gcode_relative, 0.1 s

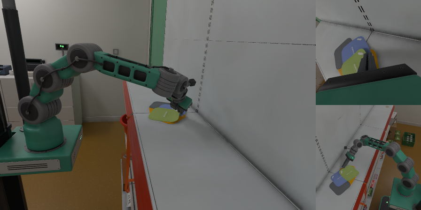R 675 23 1092, 36 63 -69, 66 -69 -30, 4. Camera 368 -813 1417, 21 92 -33, 98 -20 6

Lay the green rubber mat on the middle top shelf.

G4 P0
